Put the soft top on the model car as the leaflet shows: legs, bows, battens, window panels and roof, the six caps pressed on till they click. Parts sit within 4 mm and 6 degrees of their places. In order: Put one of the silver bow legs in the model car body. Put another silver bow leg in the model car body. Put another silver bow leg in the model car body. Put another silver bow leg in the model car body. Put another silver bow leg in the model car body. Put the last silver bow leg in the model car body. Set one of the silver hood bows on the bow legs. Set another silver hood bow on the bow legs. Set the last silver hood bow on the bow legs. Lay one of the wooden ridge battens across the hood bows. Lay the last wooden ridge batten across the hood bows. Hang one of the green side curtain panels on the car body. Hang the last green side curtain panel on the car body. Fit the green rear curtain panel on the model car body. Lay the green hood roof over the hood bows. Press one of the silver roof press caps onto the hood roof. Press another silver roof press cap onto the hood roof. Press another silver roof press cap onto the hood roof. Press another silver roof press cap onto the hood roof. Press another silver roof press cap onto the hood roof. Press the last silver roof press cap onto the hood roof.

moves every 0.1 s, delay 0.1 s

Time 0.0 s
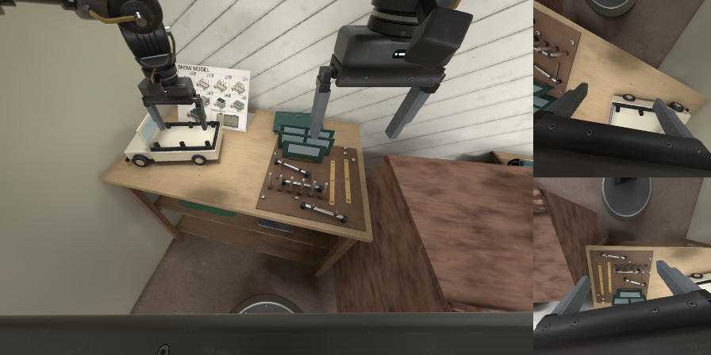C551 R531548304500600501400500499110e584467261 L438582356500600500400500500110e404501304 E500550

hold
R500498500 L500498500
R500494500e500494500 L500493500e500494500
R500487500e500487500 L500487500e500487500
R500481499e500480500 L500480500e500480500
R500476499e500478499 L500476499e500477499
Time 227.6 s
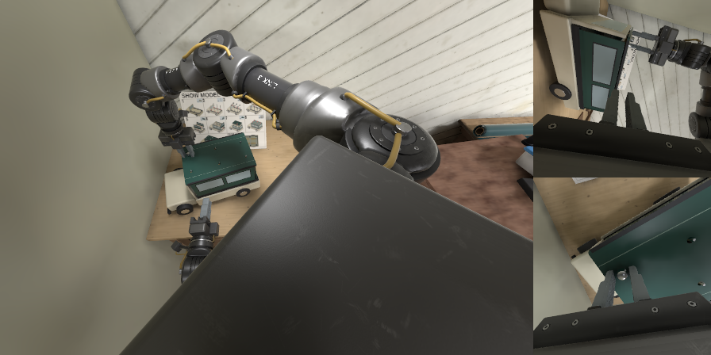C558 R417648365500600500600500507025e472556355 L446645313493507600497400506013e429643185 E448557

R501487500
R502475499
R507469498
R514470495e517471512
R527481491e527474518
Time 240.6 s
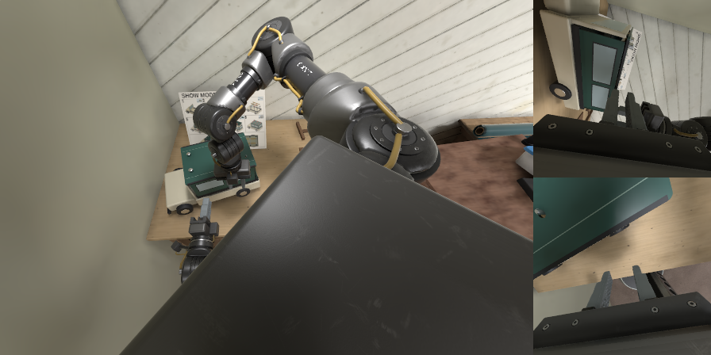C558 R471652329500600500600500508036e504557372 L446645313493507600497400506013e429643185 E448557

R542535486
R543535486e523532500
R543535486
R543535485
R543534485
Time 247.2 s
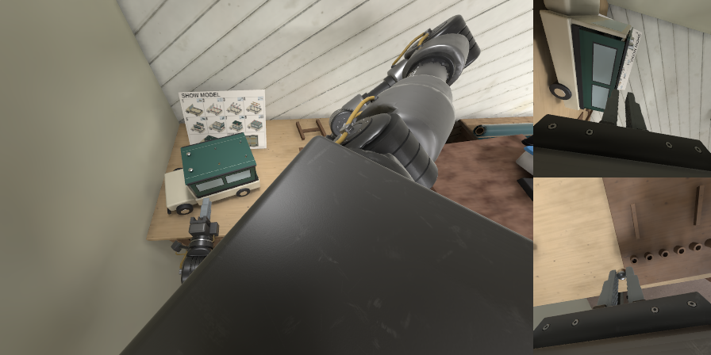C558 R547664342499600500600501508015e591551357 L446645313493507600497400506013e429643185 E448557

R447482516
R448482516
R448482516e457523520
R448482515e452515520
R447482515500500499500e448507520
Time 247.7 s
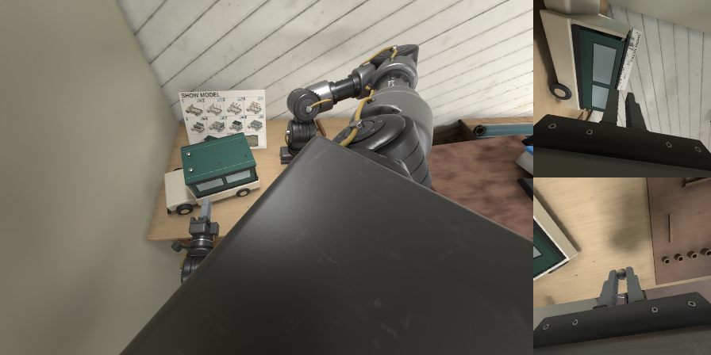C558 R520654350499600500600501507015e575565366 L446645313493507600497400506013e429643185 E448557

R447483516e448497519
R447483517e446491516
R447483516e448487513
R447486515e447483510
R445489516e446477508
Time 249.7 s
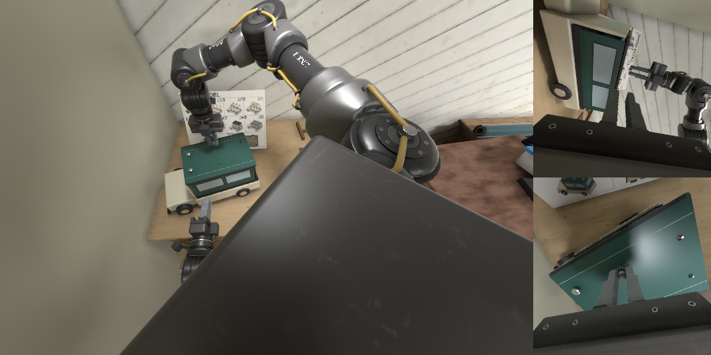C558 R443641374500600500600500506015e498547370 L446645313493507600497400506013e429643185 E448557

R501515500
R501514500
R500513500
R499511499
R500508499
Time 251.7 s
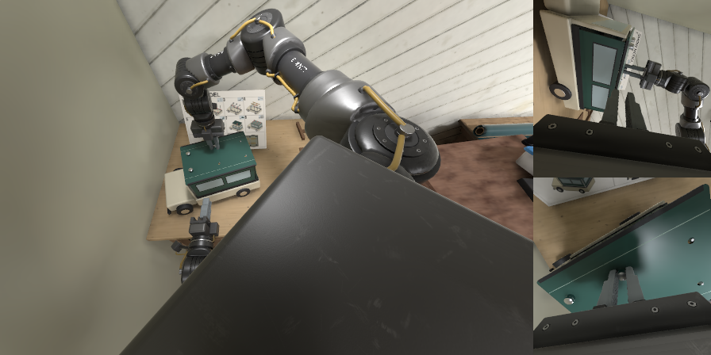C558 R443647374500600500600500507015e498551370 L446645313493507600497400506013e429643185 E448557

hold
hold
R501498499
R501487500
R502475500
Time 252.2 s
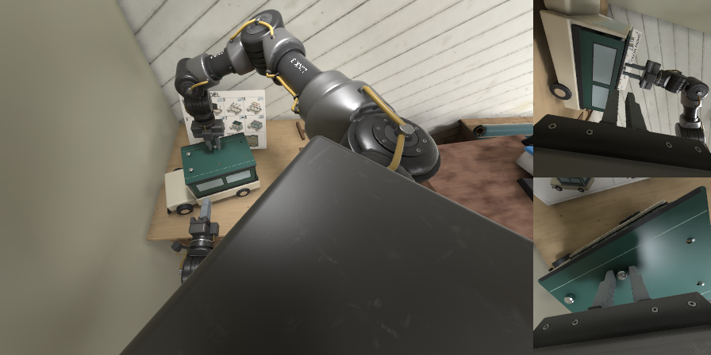C558 R443647374500600499600500507025e497551370 L446645313493507600497400506013e429643185 E448557

R507468501501501500500
R516470503501502499500
R530483506502504499500
R542497509502505500511
R552510511502506500500e549501512
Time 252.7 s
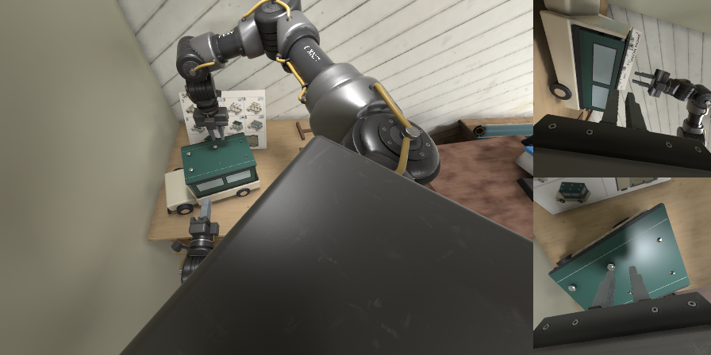C558 R451635376500600502600499504025e505544373 L446645313493507600497400506013e430643185 E448557

R555514512503507500500
R556516511503507500500
R556515511503507500500
R556515511503506499500
R557516511503506499500
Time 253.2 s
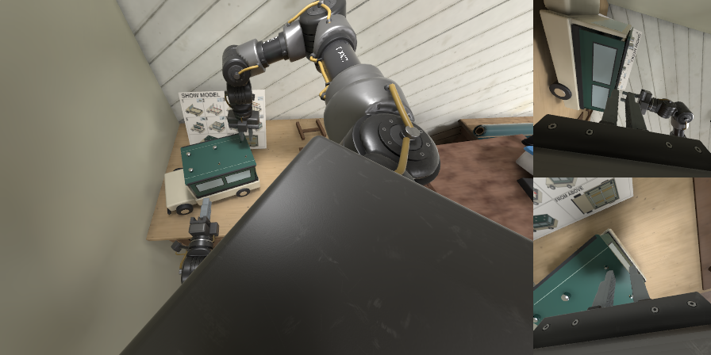C558 R479642382500600507600500492026e531547377 L446645313493507600497400506013e429643185 E448557

R557516511503507499500
R557516512503507499500
R557515511503507499500
R556515511503507500500
R556516511503507500500
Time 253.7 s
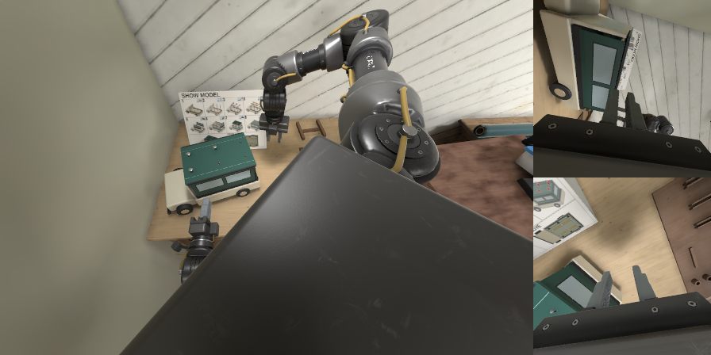C558 R508650388503599512598500480036e556552374 L446645313493507600497400506013e429643185 E448557

R557516511503507499500
R557516511504506499500
R556515511504506499500
R557515511503507499500
R556514511503507499500
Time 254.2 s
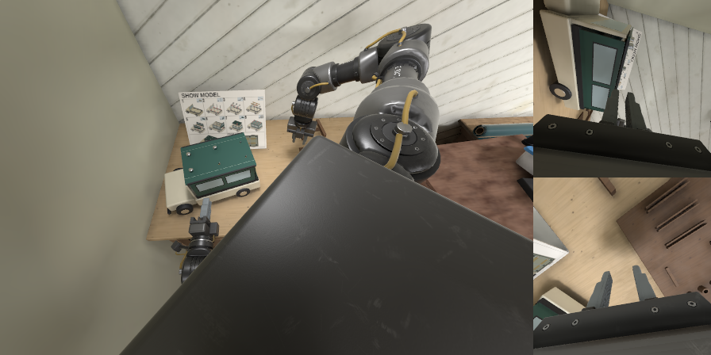C558 R537658394506598517595500469036e578555365 L446645313493507600497400506013e429643185 E448557

R556515512503507499500
R557515512504507498500
R557516511504507498500
R556515511503507499500
R557515511503507499500
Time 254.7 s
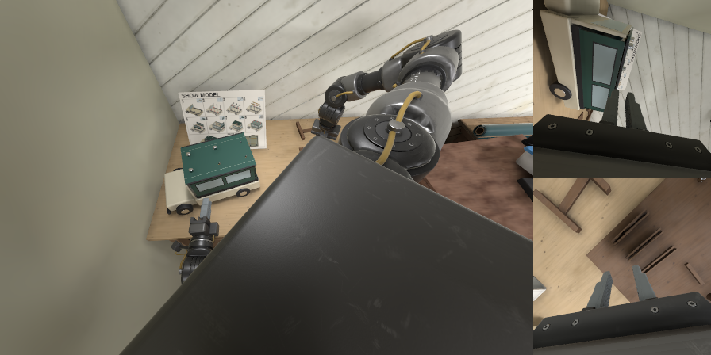C558 R565666399510597521590500457036e591556356 L446645313493507600497400506013e429643185 E448557

R557514511503506499500
R556515511503506498500
R556514511503507498500e497499505
R556514512504507498500e491503508
R557515511503507498500
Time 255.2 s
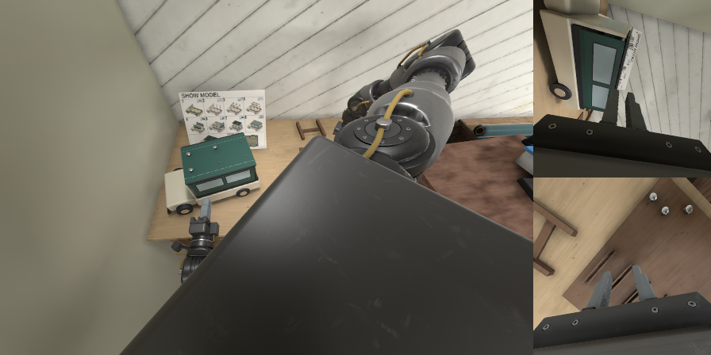C558 R594674405515596524585500447036e594556354 L446645313493507600497400506013e429644185 E448557

R556515512503506498500
R556515511503506498500e484524508
R555515511503507498500e487533504
R553516509503507498500e488543500
R542516507503505498500e491544495
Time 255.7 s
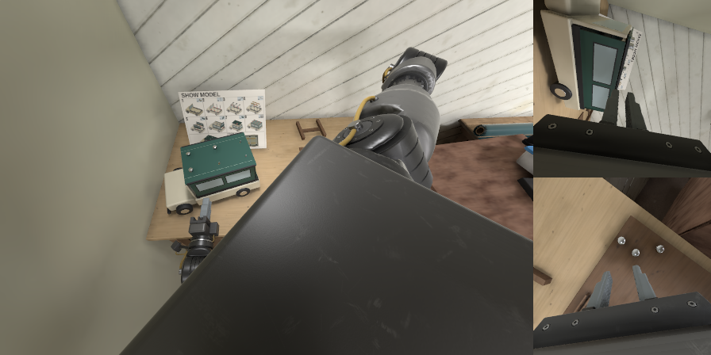C558 R622681411521594526578500438036e587564359 L446645313493507600497400507013e429644185 E448557

R528515503501503499500e496539491
R512508502
hold
hold
hold
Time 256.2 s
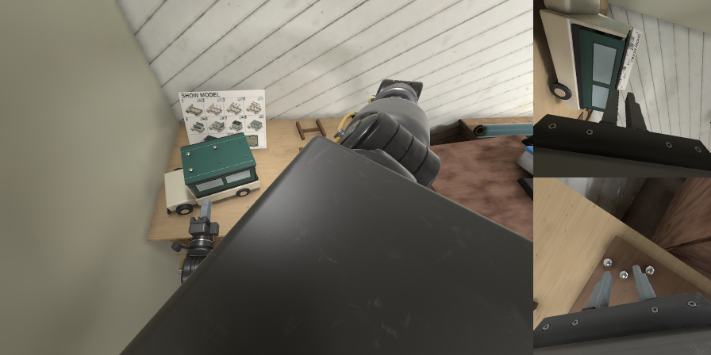C558 R632687413523594526575500434036e585579356 L446645313493507600497400506013e429643185 E448557

hold
R500506499
R498513498501500499500
R497519498
R497519499
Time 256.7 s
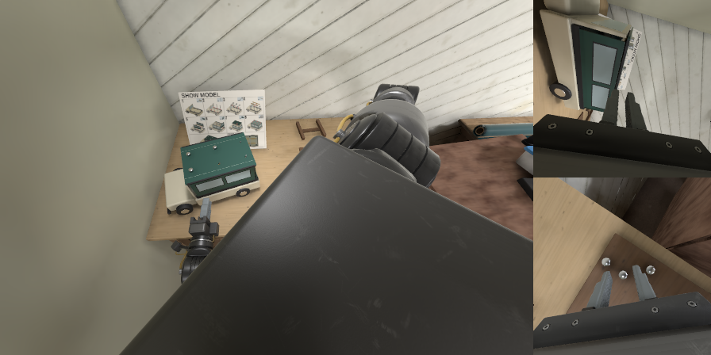C558 R632690412524593527575500434036e584582356 L446645313493507600497400506013e429643185 E448557

R499516499
R500511499
R500506499
hold
hold
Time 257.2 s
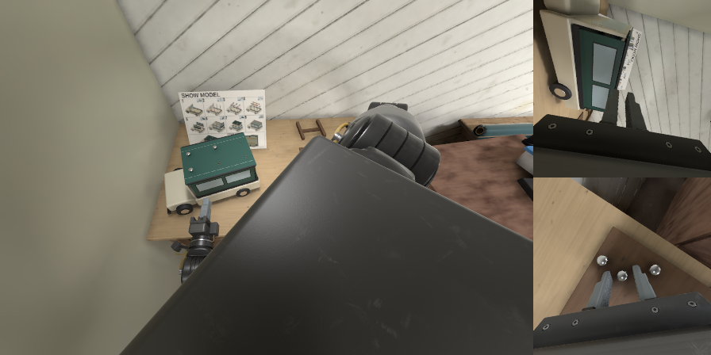C558 R631696412524593527575500434036e582593352 L446645313493507600497400506013e429643185 E448557

R500500500500500500464
hold
R500500500
hold
hold
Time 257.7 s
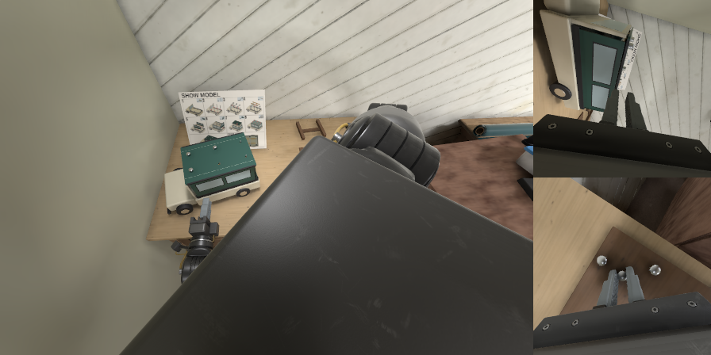C558 R631696412524593527575500434015e582593351 L446645313493507600497400506013e429643185 E448557

hold
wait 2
R499487500
R497474500500499500500
R492464498500499500500
R481468492500498500500
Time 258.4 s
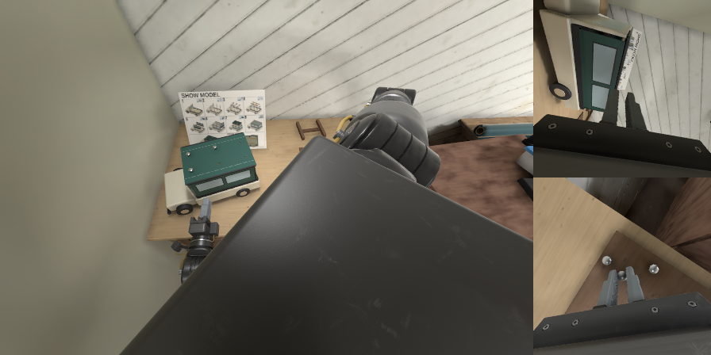C558 R630690412524593528576500435015e583584355 L446645313493507600497400506013e429643185 E448557

R468473487500496500500
R455480484499495501500
R448484484499494501500
R447485484499493500500
R446485484499493500500
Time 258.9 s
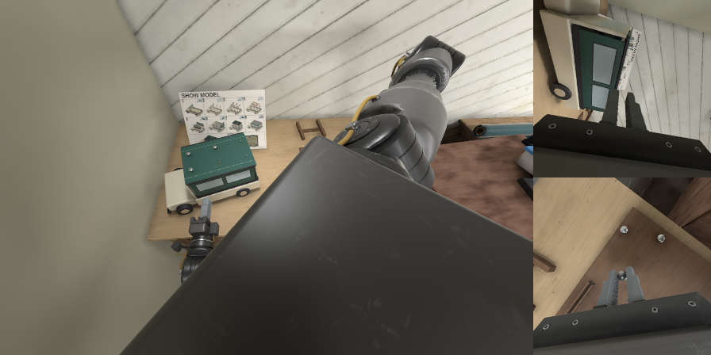C558 R611678406521593530581500441015e590558357 L446645313493507600497400506013e429643185 E448557

R446486484500493500500
R446486484500494500500
R447486483500494500500
R446486484499494501500
R447486484499493501500
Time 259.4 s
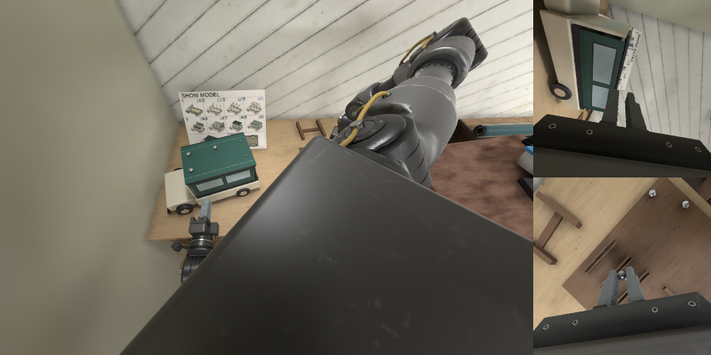C558 R584670397518593532587500451015e594551354 L446645313493507600497400506013e429643185 E448557

R446486484500493500500
R446486483500493500500
R446486483500494500500
R446486483499494500500
R447487483499494500500
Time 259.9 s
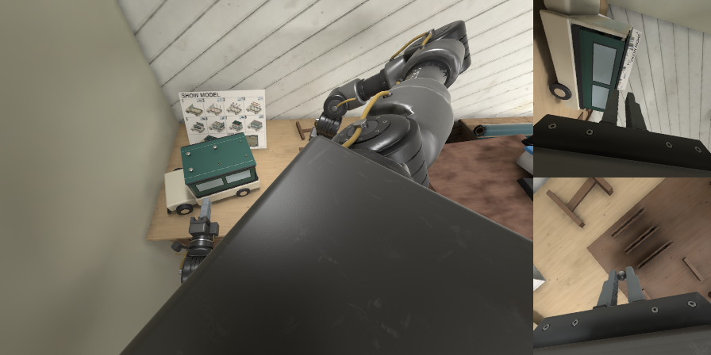C558 R557663389514593534592500462015e592552356 L446645313493507600497400506013e429643185 E448557

R446486484500493500500
R447486484500493500500
R447486483500494499500e462519522
R446486483500494499500e454518523
R445486484500494499500e446511524
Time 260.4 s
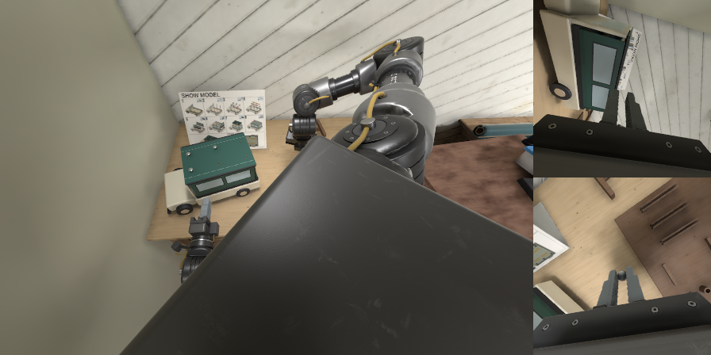C558 R530655380509593535596500473015e578561364 L446645313493507600497400506013e429643185 E448557

R446487483499494500500e439498522
R448486484500494500500e434484521
R448485484500493499500e430480517
R448485483500493499500e428475512
R447485483500494500500e428472506 Le500500500
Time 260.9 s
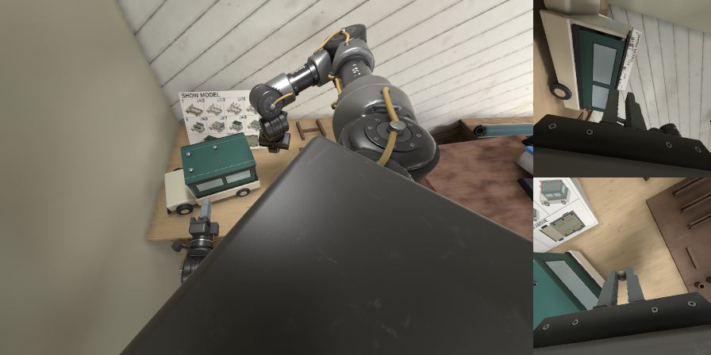C558 R503648372506593536599500484015e548559375 L446645313493507600497400506013e429643185 E448557

R446485483500494500500e428468499
R447487482500494500500e428467492
R446489482500493500500e431467486
R446491483500493500500e440475483
R445492483499493500500e450485483
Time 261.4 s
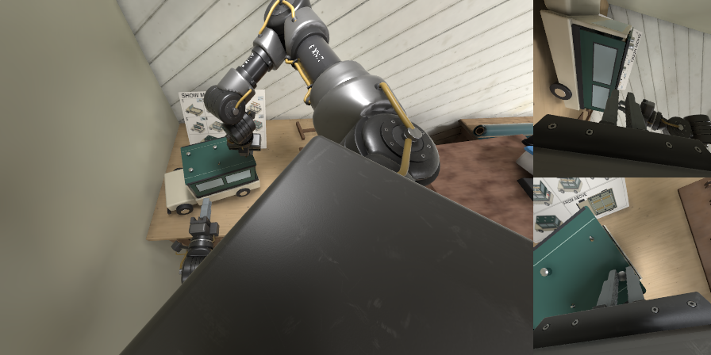C558 R476642364502593537600500495015e511543374 L446645313493507600497400506013e430643185 E448557

R447494483499493500500e455494482
R450496484500494500500e459499482
R460500487500495501500e469501485
R472503491500496501500
R487503495
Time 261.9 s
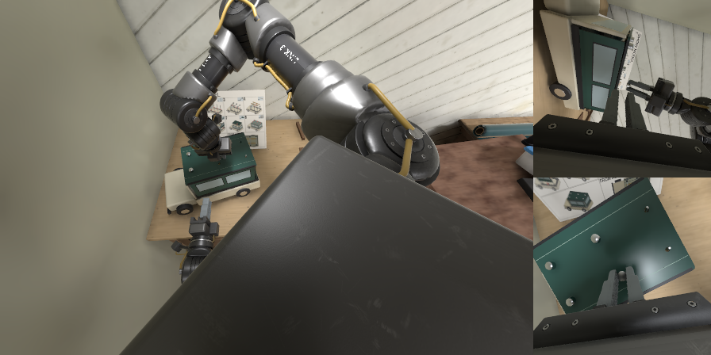C558 R452640356498593536600500506015e489539365 L446645313493507600497400506013e430643185 E448557

R496501498
hold
hold
hold
hold
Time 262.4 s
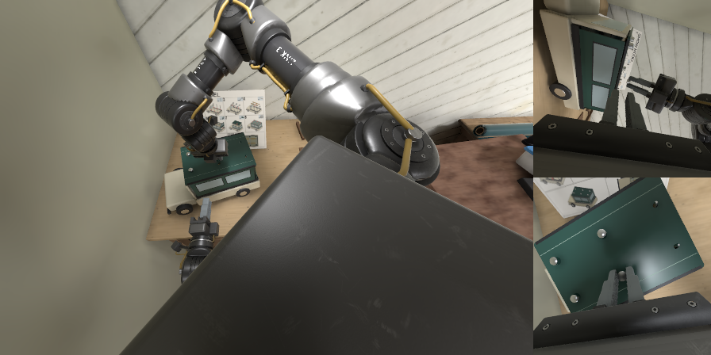C558 R450641355497593536600500507015e486540363 L446645313493507600497400506013e429643185 E448557

R500505500
R500511501
R501515501
R500514501
R500513500
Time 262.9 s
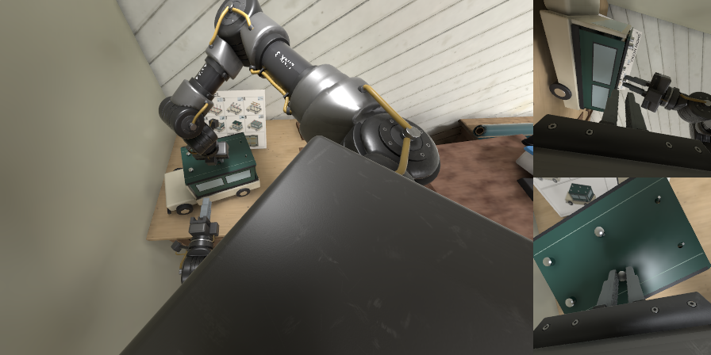C558 R450645356498593536600500507015e486543364 L446645313493507600497400506013e429643185 E448557

R500511499
R501509499
R500507500
hold
R500506501
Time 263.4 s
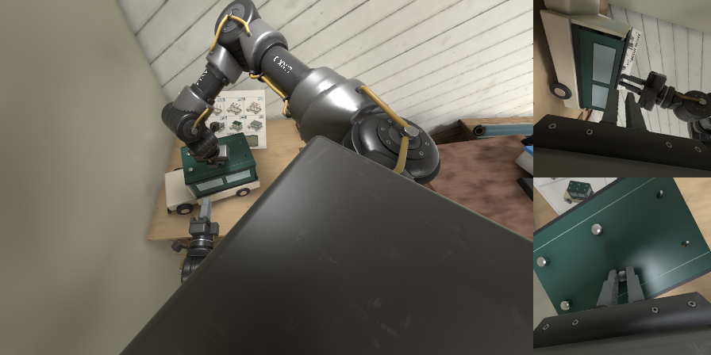C558 R449647356497593537600500507015e485546364 L446645314493506600497400506013e429644186 E448557

R501503501
R501500500
R500498500
R500496500
R500495500
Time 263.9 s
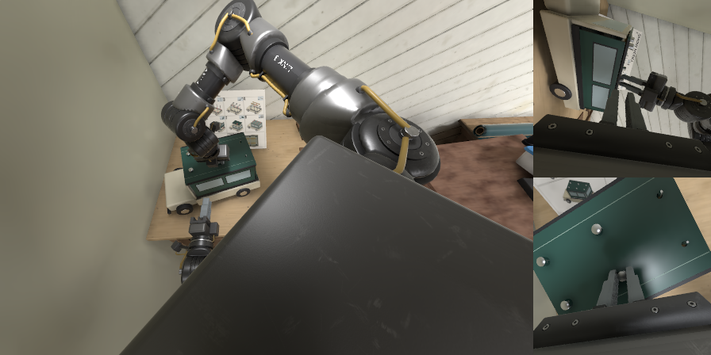C558 R450647356497593536600500507015e485545363 L446645313493507600497400506013e429643185 E448557

hold
hold
hold
hold
R500502500
R500503500500500500510
